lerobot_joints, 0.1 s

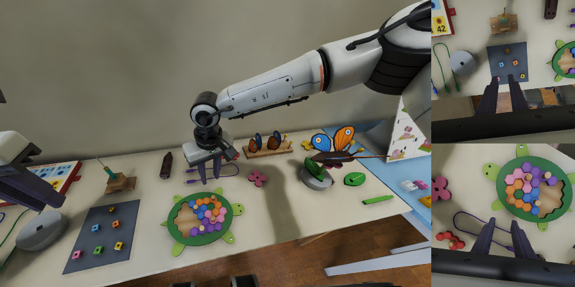R joints 112 10 -118 96 -69 65 54, 420 -11 74, 0 0 -100, -38 93 1, 36. L joints 103 81 -80 130 -73 106 59, 310 330 198, 0 0 -100, 13 -99 0, 23. Torso joints 282. Base. Camera 152 -7 495, 71 -6 -70, -8 -100 0
{"right_j1.pos": 111.8, "right_j2.pos": 9.6, "right_j3.pos": -118.1, "right_j4.pos": 96.4, "right_j5.pos": -68.9, "right_j6.pos": 64.9, "right_j7.pos": 54.4, "right_grip.pos": 28, "left_j1.pos": 103.4, "left_j2.pos": 80.5, "left_j3.pos": -79.7, "left_j4.pos": 129.8, "left_j5.pos": -72.9, "left_j6.pos": 106.4, "left_j7.pos": 59.1, "left_grip.pos": 18, "t1.pos": 282.3, "forward.pos": 0.0, "left.pos": 0.0, "turn_left.pos": 0.0}

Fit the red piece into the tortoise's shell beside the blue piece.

{"right_j1.pos": 108.5, "right_j2.pos": 13.1, "right_j3.pos": -116.7, "right_j4.pos": 90.6, "right_j5.pos": -70.7, "right_j6.pos": 68.5, "right_j7.pos": 29.2, "right_grip.pos": 28, "left_j1.pos": 103.4, "left_j2.pos": 80.5, "left_j3.pos": -79.7, "left_j4.pos": 129.8, "left_j5.pos": -72.9, "left_j6.pos": 106.4, "left_j7.pos": 59.1, "left_grip.pos": 18, "t1.pos": 282.3, "forward.pos": -0.1, "left.pos": 0.0, "turn_left.pos": 0.0}
